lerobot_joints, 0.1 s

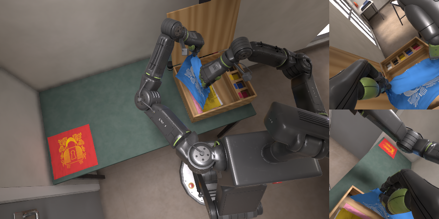R joints 87 7 -64 94 98 -81 -17, 364 120 349, 2 -1 -100, -24 97 -2, 0, tips 18 48 120, 22 59 125, 5 38 120, -12 48 122, -28 49 109. L joints 80 35 -47 79 96 -94 -34, 529 157 352, -1 0 -100, -21 98 0, 0, tips 13 -52 122, 22 -48 125, 2 -48 126, -12 -47 121, -28 -49 109. Torso joints 470. Base. Camera -19 336 1194, 32 -1 -95, -12 -99 -3
{"right_j1.pos": 87.4, "right_j2.pos": 7.2, "right_j3.pos": -64.3, "right_j4.pos": 94.2, "right_j5.pos": 98.3, "right_j6.pos": -80.6, "right_j7.pos": -16.6, "right_grip.pos": 0, "right_thumb_x.pos": 17.8, "right_thumb_y.pos": 48.1, "right_thumb_z.pos": 119.8, "right_index_x.pos": 21.5, "right_index_y.pos": 59.3, "right_index_z.pos": 124.8, "right_middle_x.pos": 5.0, "right_middle_y.pos": 38.0, "right_middle_z.pos": 120.1, "right_ring_x.pos": -12.2, "right_ring_y.pos": 47.6, "right_ring_z.pos": 121.8, "right_little_x.pos": -27.9, "right_little_y.pos": 49.3, "right_little_z.pos": 108.9, "left_j1.pos": 79.7, "left_j2.pos": 34.8, "left_j3.pos": -47.3, "left_j4.pos": 79.2, "left_j5.pos": 96.2, "left_j6.pos": -94.3, "left_j7.pos": -33.9, "left_grip.pos": 0, "left_thumb_x.pos": 13.0, "left_thumb_y.pos": -52.3, "left_thumb_z.pos": 122.4, "left_index_x.pos": 22.2, "left_index_y.pos": -48.3, "left_index_z.pos": 125.1, "left_middle_x.pos": 1.9, "left_middle_y.pos": -48.2, "left_middle_z.pos": 125.6, "left_ring_x.pos": -12.5, "left_ring_y.pos": -47.1, "left_ring_z.pos": 121.4, "left_little_x.pos": -28.0, "left_little_y.pos": -49.3, "left_little_z.pos": 109.2, "t1.pos": 469.8, "forward.pos": 0.0, "left.pos": 0.0, "turn_left.pos": 0.0}

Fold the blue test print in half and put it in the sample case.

{"right_j1.pos": 87.4, "right_j2.pos": 7.0, "right_j3.pos": -64.4, "right_j4.pos": 94.1, "right_j5.pos": 98.2, "right_j6.pos": -80.6, "right_j7.pos": -16.5, "right_grip.pos": 0, "right_thumb_x.pos": 19.3, "right_thumb_y.pos": 67.6, "right_thumb_z.pos": 108.7, "right_index_x.pos": 20.1, "right_index_y.pos": 42.0, "right_index_z.pos": 117.6, "right_middle_x.pos": 5.2, "right_middle_y.pos": 38.3, "right_middle_z.pos": 120.3, "right_ring_x.pos": -12.2, "right_ring_y.pos": 47.9, "right_ring_z.pos": 121.8, "right_little_x.pos": -27.8, "right_little_y.pos": 49.3, "right_little_z.pos": 108.9, "left_j1.pos": 79.6, "left_j2.pos": 35.0, "left_j3.pos": -47.2, "left_j4.pos": 79.2, "left_j5.pos": 96.3, "left_j6.pos": -94.3, "left_j7.pos": -34.0, "left_grip.pos": 0, "left_thumb_x.pos": 19.4, "left_thumb_y.pos": -81.1, "left_thumb_z.pos": 105.0, "left_index_x.pos": 18.1, "left_index_y.pos": -29.1, "left_index_z.pos": 115.4, "left_middle_x.pos": 4.9, "left_middle_y.pos": -38.6, "left_middle_z.pos": 119.9, "left_ring_x.pos": -12.5, "left_ring_y.pos": -47.2, "left_ring_z.pos": 121.4, "left_little_x.pos": -27.9, "left_little_y.pos": -49.3, "left_little_z.pos": 109.2, "t1.pos": 469.8, "forward.pos": 0.1, "left.pos": -0.6, "turn_left.pos": 0.0}
